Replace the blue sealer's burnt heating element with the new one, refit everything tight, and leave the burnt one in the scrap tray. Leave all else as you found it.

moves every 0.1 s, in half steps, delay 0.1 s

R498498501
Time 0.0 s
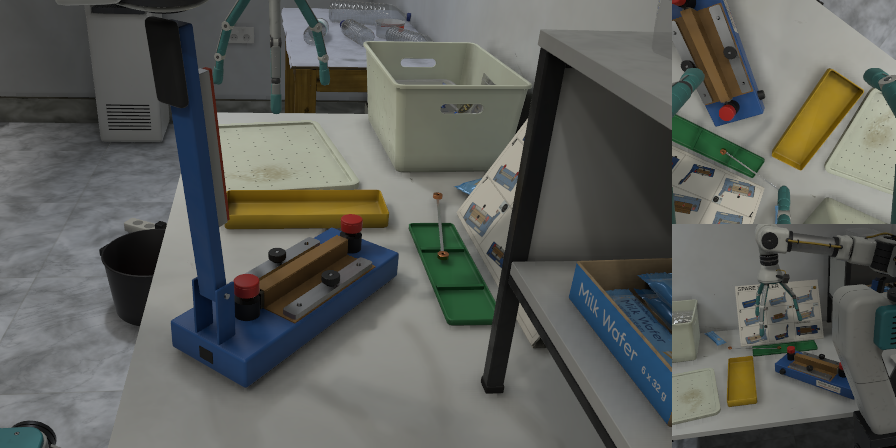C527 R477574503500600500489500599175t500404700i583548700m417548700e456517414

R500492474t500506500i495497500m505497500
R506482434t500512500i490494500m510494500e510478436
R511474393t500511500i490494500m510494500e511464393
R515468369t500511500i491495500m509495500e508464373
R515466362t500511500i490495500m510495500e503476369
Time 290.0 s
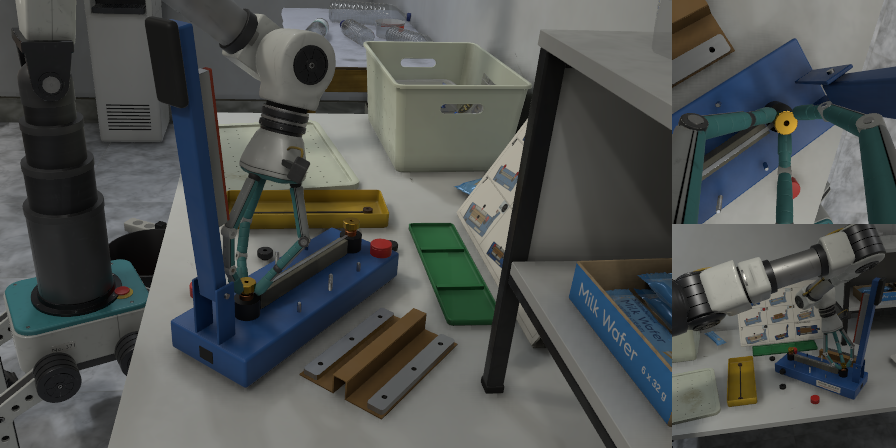C527 R473622439480594473404487525019t500485699i516507699m487509699e410500452

R497498500470642460500i484495494m512491495
R497498500472644459500e500514497
R497496503470644460500
R497494503470644457500i487495496m513491495e496518495
R498494504469642458500
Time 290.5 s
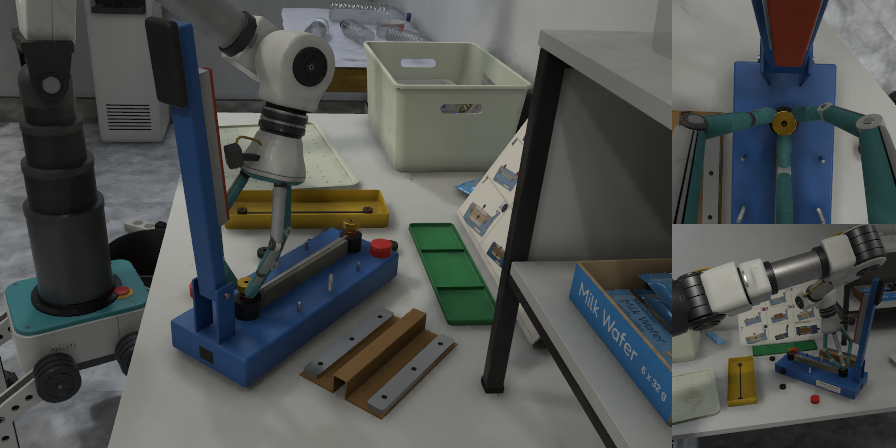C527 R472622439480594473466519592018t500485699i514508698m487508699e409502451

R500494503469642458500
R500494503470642460500t500508497i492498498m508492496e500516497
R500494503472644459500
R500494503470644457500
R498494501470644457500t500509497i492498498
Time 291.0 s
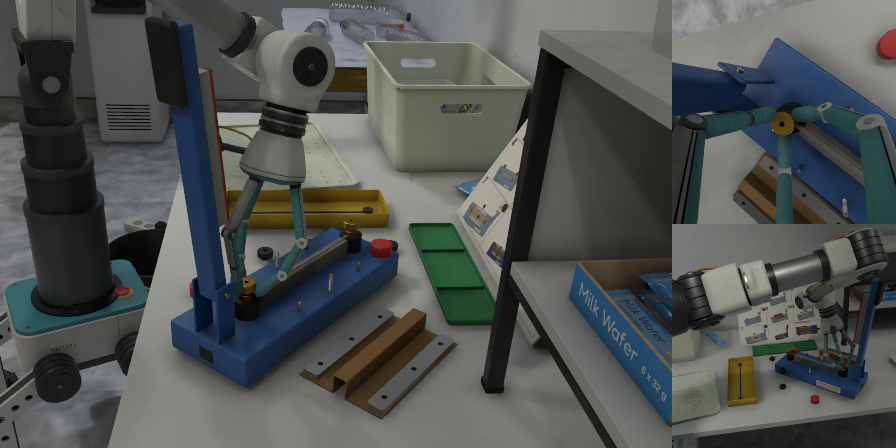C527 R473622439480594473561533572019t500484700i514508698m486508699e408504450

R498496501469642458500e500516497
R498496501470642460500
R498496501470642460500i492496498
R500496503472642459500
R500496503470644457500e500516497
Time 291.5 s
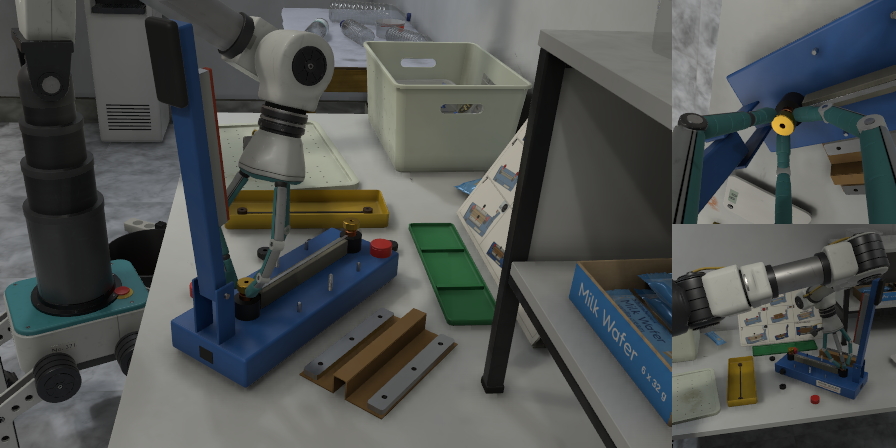C527 R472622439480594473597515483019t500485699i514509699m486508699e407506450

R498496501470644457500i490495497m510493497
R498496501470644457500m511493496
R498496501470642460500t500509497i489494496m512492495e502514499
R498496501470642460500t500510497i487494495m513491494
R498498501470642460500t500511497i486494495m514490494
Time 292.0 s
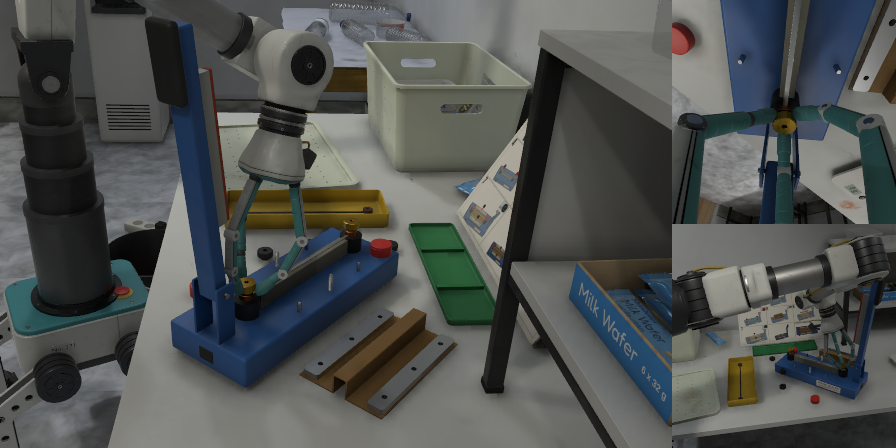C527 R472622439481594473540483410019t500485699i515508699m486508700e406507450

R500498500469644458500e502514499
R500498500469644458500
R497498500474620465500i486493495
R497498500484578477500
hold
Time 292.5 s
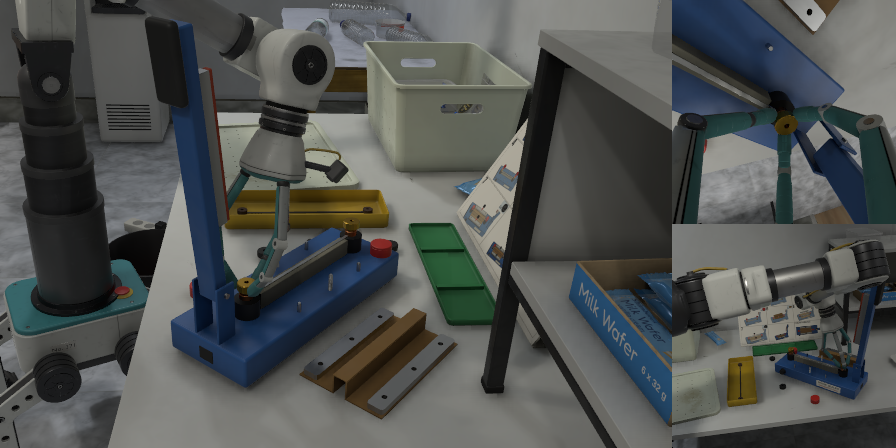C527 R473622439481594473446467422019t500485699i514509699m486509700e405509449

R497498500496514495500
hold
hold
hold
R497496500500496503500t500508498i489495496m510492496e504510499
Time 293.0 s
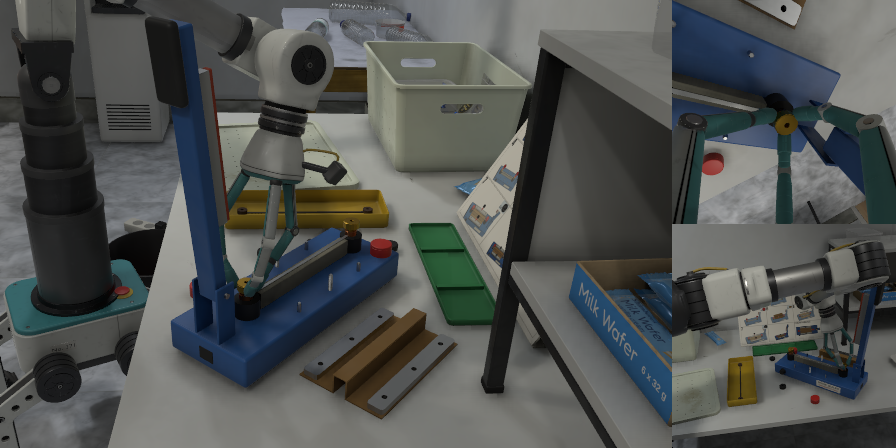C527 R473622439481594473432468434019t500485699i515508699m486508699e405509449

R497496500502486506500t500503499i496498499m503497499
R497496500510450515500t500499500i501500500m500501500
R497496500517412525500i501501500m499501500
R498494501525380534500t500499500i502501500m499502500e510492502
R497494503527366540500t500499500i502501500m499502500
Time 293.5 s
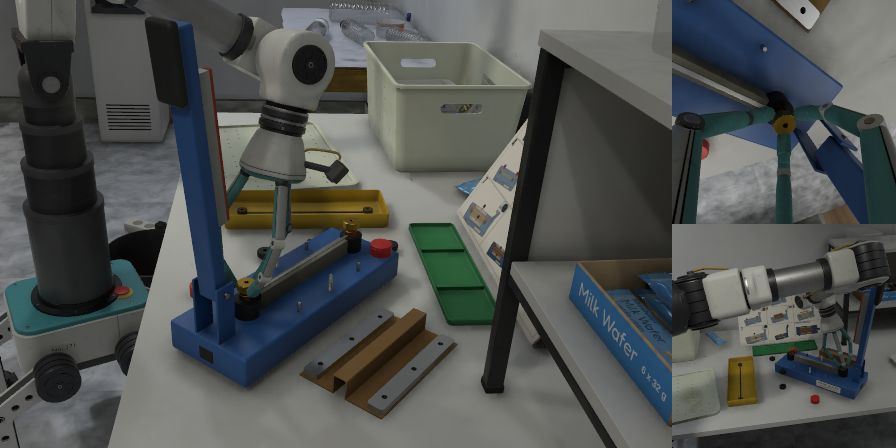C527 R473622439480594473456467416023t500482699i516509700m484509700e405510449

R497494503527360540500t500498500i503502500m498502500
R497496503528358541500i502501500e510494502
R498496501530358540500
R498496501530358540500t500499500m499500500
R498498501530358540500t500499500e510494502
